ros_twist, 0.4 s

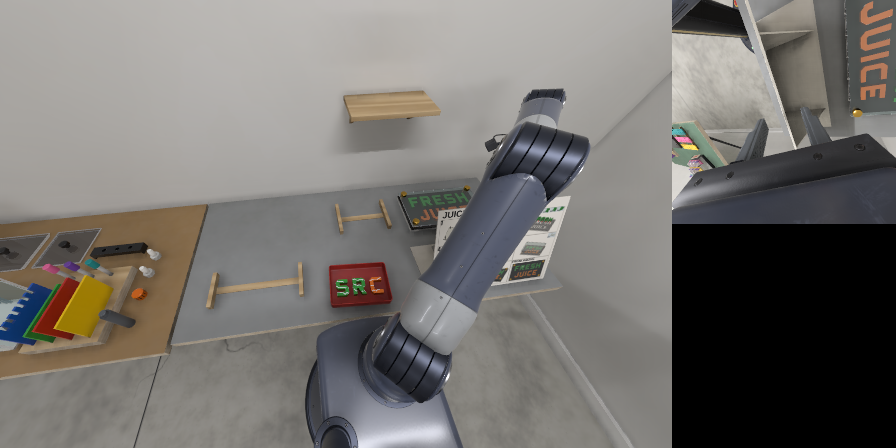R 407 -414 293, -36 0 -93, 93 1 -36, 50. Base. Head -8 52. Camera 16 141 749, 61 -8 -79, -14 -99 0

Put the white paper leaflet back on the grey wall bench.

twist: {linear: {x: -0.116, y: 0.082, z: 0.162}, angular: {x: -0.02, y: -0.60, z: 0.00}}
gripper: {position: 0.103}
cmd_vel: {linear: {x: 0.000, y: 0.000}, angular: {z: 0.000}}
head: {pan: 0.00, tilt: 0.00}
